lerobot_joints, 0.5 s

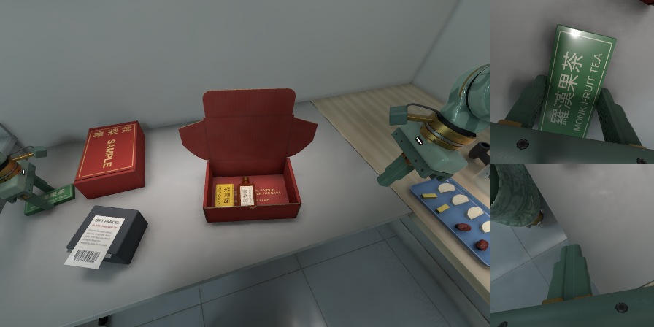R joints 77 70 -66 115 130 -105 -12, 421 -296 192, 0 26 -97, 100 -1 0, 0. L joints 58 58 -54 46 110 -92 -52, 490 579 17, 6 -12 -99, -87 -49 1, 55. Torso joints 332. Base. Head 0 48. Camera 147 0 547, 67 0 -74, 0 -100 0
{"right_j1.pos": 77.1, "right_j2.pos": 69.9, "right_j3.pos": -65.9, "right_j4.pos": 115.4, "right_j5.pos": 129.9, "right_j6.pos": -105.3, "right_j7.pos": -12.2, "right_grip.pos": 0, "left_j1.pos": 58.5, "left_j2.pos": 58.4, "left_j3.pos": -54.1, "left_j4.pos": 46.0, "left_j5.pos": 110.0, "left_j6.pos": -91.9, "left_j7.pos": -51.8, "left_grip.pos": 50, "t1.pos": 332.5, "forward.pos": 0.0, "left.pos": 0.0, "turn_left.pos": 0.0, "pan.pos": 0.0, "tilt.pos": 47.9}

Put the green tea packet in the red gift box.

{"right_j1.pos": 77.1, "right_j2.pos": 70.0, "right_j3.pos": -65.9, "right_j4.pos": 115.4, "right_j5.pos": 129.9, "right_j6.pos": -105.4, "right_j7.pos": -12.3, "right_grip.pos": 0, "left_j1.pos": 67.0, "left_j2.pos": 69.1, "left_j3.pos": -57.4, "left_j4.pos": 69.3, "left_j5.pos": 118.4, "left_j6.pos": -104.5, "left_j7.pos": -27.3, "left_grip.pos": 48, "t1.pos": 332.3, "forward.pos": 0.0, "left.pos": 0.0, "turn_left.pos": 0.0, "pan.pos": 0.0, "tilt.pos": 47.9}
